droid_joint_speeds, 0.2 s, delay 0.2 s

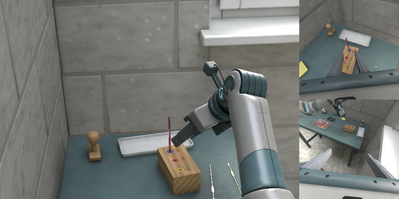R joints 56 44 -31 113 -86 80 -16, 604 -140 295, 23 75 -63, 96 -30 0, 128. L joints 40 43 -28 106 -144 84 34, 736 365 124, 65 2 -76, 3 -100 1, 40. Torso joints 674. Camera -2 1053 784, 69 -54 -48, -63 -78 -2

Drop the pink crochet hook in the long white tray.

[0.00, 0.00, 0.00, -0.01, 0.00, 0.00, 0.00, 0.00, 0.03, -0.12, -0.08, -0.34, -0.09, -0.23, -0.13, 0.69, 0.000]
